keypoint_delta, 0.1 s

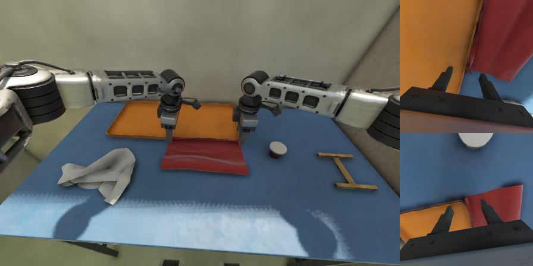R 156 413 401, 0 100 2, -6 2 -100, 62. L -112 414 416, -15 99 3, -6 2 -100, 62. Base. Camera 466, 0 71 70, 100 0 0

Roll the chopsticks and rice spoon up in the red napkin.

R498494457500501498500499498 L489493458515501498514502498 B500500500
